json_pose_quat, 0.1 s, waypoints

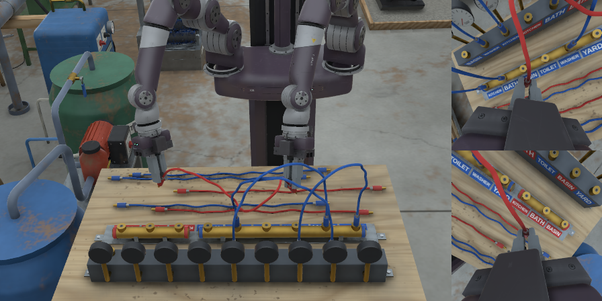R 506 -337 142, 31 14 -94, 71 -69 13, 11. L 536 21 145, 45 -4 -89, -53 -81 -23, 13. Base. Camera 1736 -16 1084, -82 -9 -57, -7 100 -5
{"right": {"position": [0.506, -0.337, 0.142], "rotation": [0.004, -0.902, -0.395, -0.174], "gripper": 0.011}, "left": {"position": [0.536, 0.021, 0.145], "rotation": [0.051, -0.925, 0.301, -0.229], "gripper": 0.013}, "base": [0.000, 0.000, 0.000]}

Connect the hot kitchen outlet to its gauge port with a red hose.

{"right": {"position": [0.512, -0.328, 0.142], "rotation": [0.021, -0.906, -0.372, -0.203], "gripper": 0.000}, "left": {"position": [0.548, 0.000, 0.146], "rotation": [0.036, -0.925, 0.271, -0.264], "gripper": 0.000}}
